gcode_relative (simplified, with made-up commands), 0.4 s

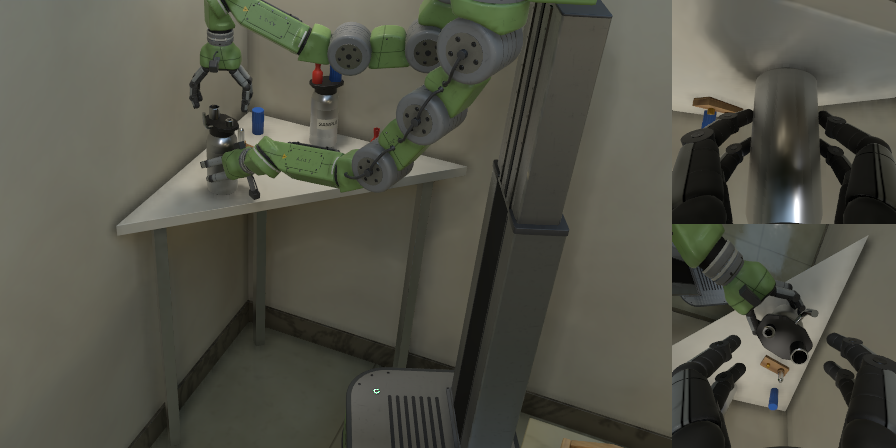R 574 -251 1059, 0 0 -100, 100 -6 0, 96, tips 19 -56 147, 18 56 146, -18 56 146, -18 -56 146. L 572 -248 884, 49 -69 -53, 82 58 0, 67, tips 19 43 146, 18 -40 146, -18 -40 146, -18 43 146. Base. Camera 359 1517 1942, -3 -82 -57, -100 0 6

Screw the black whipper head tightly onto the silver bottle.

T1 G91 G1 X-1.3 Y0.3 Z3.1 A0.2 B0.0 C43.2 S96.2
T2 G91 G1 X0.0 Y0.0 Z0.0 A0.0 B0.0 C0.0 S52.6
